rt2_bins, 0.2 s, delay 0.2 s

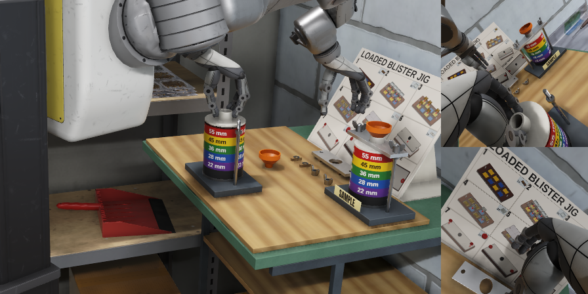R 808 -51 168, -1 0 -100, 93 -38 -1, 79, tips 11 4 134, 25 99 136, 7 99 135, -12 99 131. L 520 63 186, 5 -3 -100, -79 60 -6, 25, tips 15 -27 134, 26 -68 136, 7 -68 135, -11 -62 131. Base. Camera -668 -1013 685, 69 63 -34, 69 -72 6

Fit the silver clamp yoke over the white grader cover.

0 128 128 102 128 128 128 116 128 129 128 128 126 128 128 128 128 128 128 128 128 128 127 128 128 128 232 128 128 128 128 128 128 128 128 128 128 128 128 128 128 128
